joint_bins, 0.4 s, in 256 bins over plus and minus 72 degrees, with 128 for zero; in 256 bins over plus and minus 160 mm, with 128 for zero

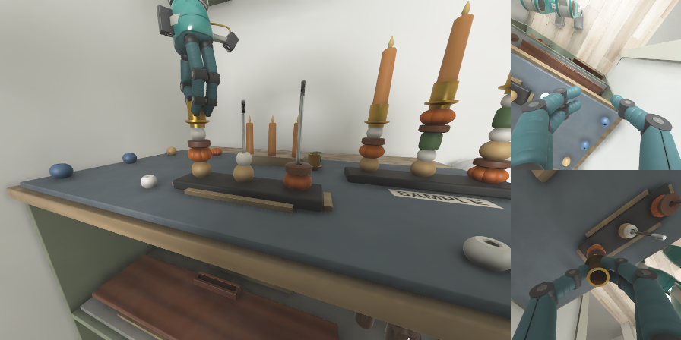R joints 144 29 -96 71 -59 85 34, 513 73 158, -2 -1 -100, -83 -56 2, 18, tips 0 -17 144, 12 15 146, -12 21 146. L joints 150 104 -101 119 -66 97 140, 405 340 188, 0 0 -100, -9 100 0, 42, tips 0 30 146, 12 -29 146, -12 -29 147. Torso joints 362. Base. Head -4 16. Camera 185 -7 132, 96 -7 -27, -7 -100 0

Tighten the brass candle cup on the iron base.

136 128 116 130 138 121 204 7 128 128 128 128 128 128 128 128 128 128 128 128 128 128 128 128 87 128 128 128 128 128 128 128 128 128 127 128 128 128 128 128
